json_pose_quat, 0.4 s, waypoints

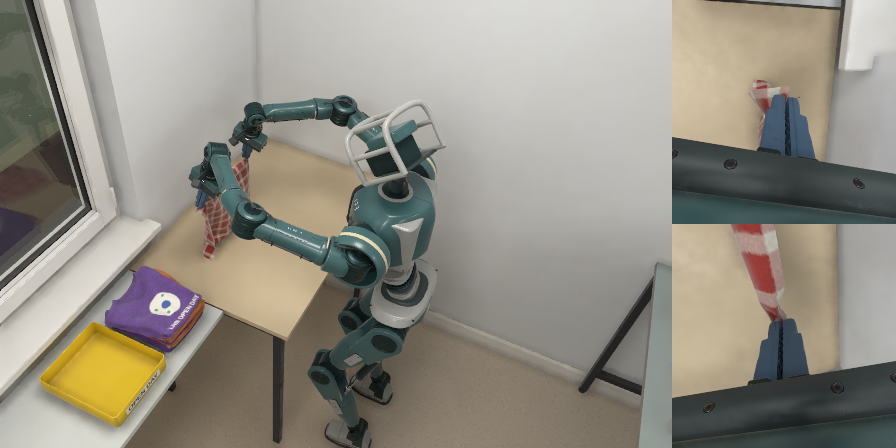R 620 -149 279, 24 -10 -97, 97 1 24, 2. L 619 141 278, 23 21 -95, 96 -22 19, 2. Base. Camera -294 1312 1649, 25 -67 -70, -91 -42 7
{"right": {"position": [0.620, -0.149, 0.279], "rotation": [0.120, 0.703, 0.699, 0.051], "gripper": 0.002}, "left": {"position": [0.619, 0.141, 0.278], "rotation": [0.007, -0.765, -0.625, -0.158], "gripper": 0.002}, "base": [0.000, 0.000, 0.000]}

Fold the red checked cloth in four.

{"right": {"position": [0.579, -0.149, 0.255], "rotation": [0.124, 0.703, 0.699, 0.053], "gripper": 0.000}, "left": {"position": [0.578, 0.142, 0.254], "rotation": [-0.002, -0.757, -0.634, -0.157], "gripper": 0.000}}
